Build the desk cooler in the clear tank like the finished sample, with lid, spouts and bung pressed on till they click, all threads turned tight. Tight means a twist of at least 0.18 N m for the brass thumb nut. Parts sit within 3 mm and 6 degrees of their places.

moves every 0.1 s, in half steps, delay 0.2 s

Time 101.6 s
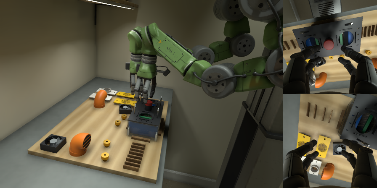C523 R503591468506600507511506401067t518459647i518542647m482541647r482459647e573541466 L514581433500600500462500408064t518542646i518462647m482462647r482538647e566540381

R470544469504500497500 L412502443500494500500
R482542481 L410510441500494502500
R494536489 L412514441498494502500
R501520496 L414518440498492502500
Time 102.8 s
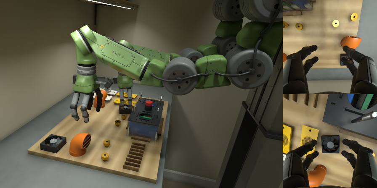C523 R494603460510599510511509401067t518459647i518542647m482541647r482459647e565545463 L461590399502600500474501403067t518542647i518459647m482459647r482541647e534541381

L422544449500494502500
L438546460
L459542475499496504500
L482526489
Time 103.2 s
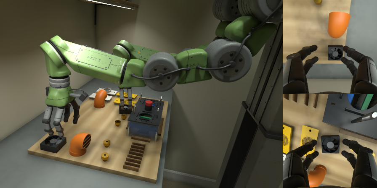C523 R495603460510599510511509401067t518459647i518542647m482541647r482459647e565545463 L443599387502600500478501402067t518542647i518459647m482459647r482541647e519537378

L496508499
hold
hold
hold
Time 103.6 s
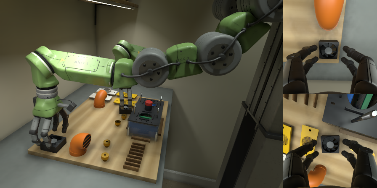C523 R494603460510599510511509401067t518459647i518542647m482541647r482459647e565545463 L437605384501600500480500402067t518542647i518459647m482459647r482541647e514535377

hold
hold
L502498502
L502498502
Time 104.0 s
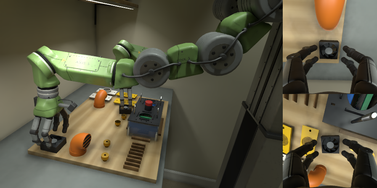C523 R495603460510599510511509401067t518459647i518542647m482541647r482459647e565545463 L437605384500600500480500402067t518542647i518459647m482459647r482541647e514536377

hold
hold
R502516502
R503534504
R503540504
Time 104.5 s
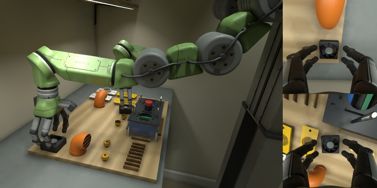C523 R495603460510599510511509401067t518459647i518542647m482541647r482459647e565545463 L437605384500600500480500402067t518542647i518459647m482459647r482541647e514535377

R502536502
R502520500
R502506500
hold
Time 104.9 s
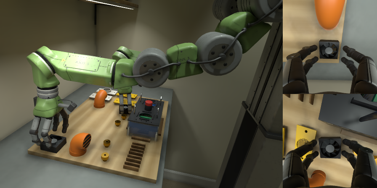C523 R495611460510599510511509401067t518459647i518542647m482541647r482459647e565548463 L437605384500600500480500402067t518542647i518459647m482459647r482541647e514535377

hold
hold
hold
R502500502
hold
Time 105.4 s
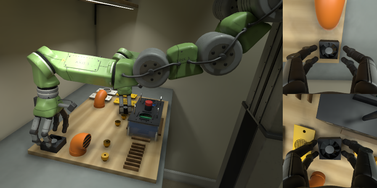C523 R494611460510599510511509401067t518459647i518542647m482541647r482459647e565548464 L437605384500600500480500402067t518542647i518459647m482459647r482541647e514535377

hold
Rt500506500i500494500m500494500r500505500
Rt500511500i500489500m500489500r500511500
Rt500503499i500496499m500495499r500505499
Rt500506498i500490498m500489498r500510498
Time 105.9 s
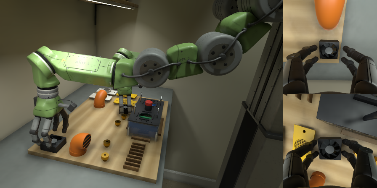C523 R494611460510599510511509401065t518460647i518541647m482541647r482460647e565548464 L437605384500600500480500402067t518542647i518459647m482459647r482541647e514535377

Rt500512497i500482496m500481496r500517496
R502498502t500514498i500479496m500479496r500520496
Ri500480496m500480496
hold
Rt500513497
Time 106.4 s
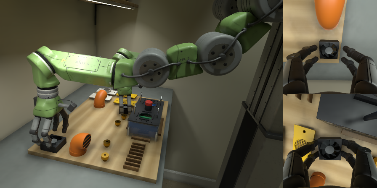C523 R495612460510599510511509401055t518465646i518535646m482536646r482465646e565548464 L437605384500600500480500402067t518542647i518459647m482459647r482541647e514535377

hold
R502488502
R502468502
R502442500
R502416500
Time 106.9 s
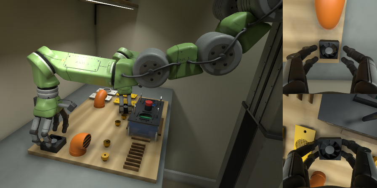C523 R495610460510599510511509401055t518465646i518536646m482536646r482465646e565548464 L437605384500600500480500402067t518542647i518459647m482459647r482541647e514535377

R504402499498498500500
R506398499498494500500
R519406494500480498500
R538418487498458498500
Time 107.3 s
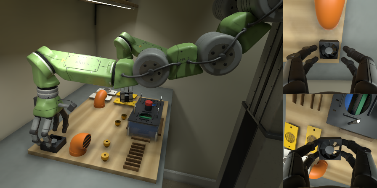C523 R495593460509599509512508401055t518465646i518536646m482536646r482465646e565542464 L437605384500600500480500402067t518542647i518459647m482459647r482541647e514535377

R557438478496436501500
R568458473498422500500e565494500
R574478472500416500500e565518502 Le498502500
R574494470500414500500
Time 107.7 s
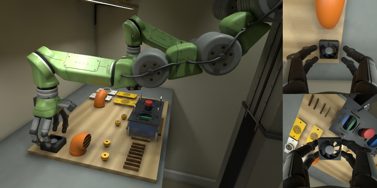C523 R503577457504599510545507411055t518465646i518536646m482536646r482465646e573533464 L437605384500600500480500402067t518542647i518459647m482459647r482541647e514535377

R572510473500414500500
R570528473502418500500
R557542478504434499500
R538548487504456497500
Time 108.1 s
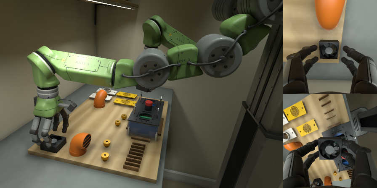C523 R517577451496599511588508453055t518465646i518536646m482536646r482465646e588536465 L437605384500600500480500402067t518542647i518459647m482459647r482541647e514536377

R521540494502478498500
R508520497
R502506500
hold
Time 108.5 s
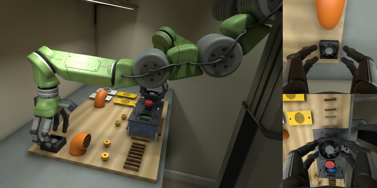C523 R524586448494599512598508480055t518465646i518536646m482536646r482465646e598541468 L437605384500600500480500402067t518542647i518459647m482459647r482541647e514536377

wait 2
R502500500
R502504500
R502506500
R500514502
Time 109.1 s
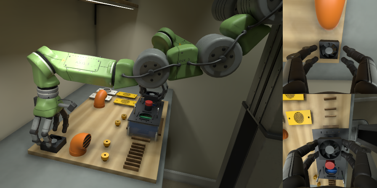C523 R524586448494599512597508479055t518465646i518536646m482536646r482465646e598541468 L437605384500600500480500402067t518542647i518459647m482459647r482541647e514536377

R498522502500500502500
R500524502
R502518500
R502510500
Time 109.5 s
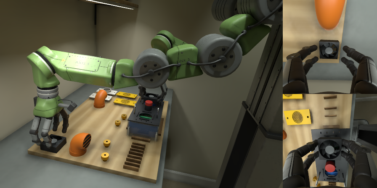C523 R523589448494599512597508479055t518465646i518536646m482536646r482465646e598543468 L437605384500600500480500402067t518542647i518459647m482459647r482541647e514536377

hold
hold
hold
L503512504
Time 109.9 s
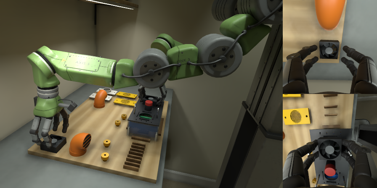C523 R523592448494599512597509479055t518465646i518536646m482536646r482465646e598544468 L437605384500600500480500402067t518542647i518459647m482459647r482541647e514536377

L501526506502502500500
L501532506
L500528502
L504518499
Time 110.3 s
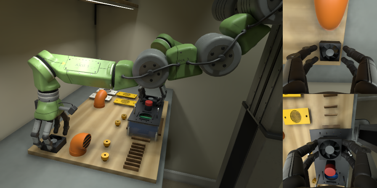C523 R523592448494599512597509479055t518465646i518536646m482536646r482465646e598544468 L437609385501600501479501402067t518542647i518459647m482459647r482541647e513536377

hold
hold
hold
hold
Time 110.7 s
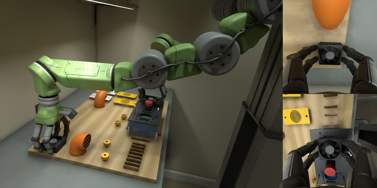C523 R523592448494599512597509479055t518465646i518536646m482536646r482465646e598544468 L437612385500600501479501402067t518542647i518459647m482459647r482541647e513537377

hold
L502498500
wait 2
Rt500507499i500490499m500490499r500510499 Lt500494500i500506500m500505500r500494500
Rt500501500i500499500m500499500r500501500 Lt500489500i500511500m500511500r500489500
Rt500499500i500501500m500501500r500499500 Lt500497500i500505500m500505500r500495500
Rt500499500i500501500m500502500r500499500 Lt500494499i500510498m500511498r500490498
Rt500498500i500502500m500502500r500498500 Lt500488497i500518496m500518496r500482496
Rt500497500i500502500m500502500r500498500 Lt500486497i500520495m500520495r500480495
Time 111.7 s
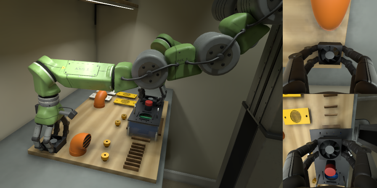C523 R523592448494599512597509479058t518463646i518537647m482537646r482463647e598545468 L437612385500600501479501402057t518536647i518463647m482463647r482536647e513537377

Rt500495500i500505500m500505500r500495500
Ri500504500m500506501 Li500519496
Rt500498500m500503500
hold
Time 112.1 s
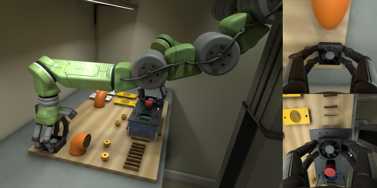C523 R523592448494599512597509479064t518460646i518540647m482540646r482461647e598545468 L437612385500600501479501402055t518536646i518465646m482465646r482535646e513537377

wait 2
R502492502
R502480502e493502497 Le498496500
R502464500 L504484499
R500450502500502500500 L504464501
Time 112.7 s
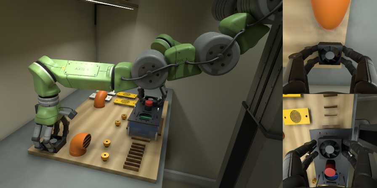C523 R523591448494599512597509479068t518458646i518542647m482543646r482458647e598544468 L437612385500600501479501402055t518536646i518465646m482465646r482535646e513537377

R497448507500508500500 L515442505500508500500
R490452514498518500500e481488493 L537430514498520500500
R484464521496528503500 L559430524498530500500e548520508
R475472529494538503500 L575434531500540498500
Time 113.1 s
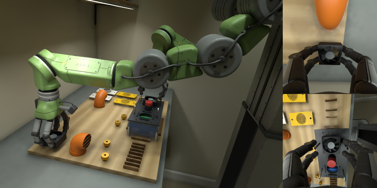C523 R523582449494599512597509477068t518458646i518542647m482543646r482458647e597541467 L438605385500600501477501403055t518536646i518465646m482465646r482535646e515536377

R470484536494548503500 L586444535500546498500
R463494541494554503500 L590446539500550498500
R463506543494556503500 L592454538499552496500
R461510544494558503500e462506501 L594460538499554496500e531500505
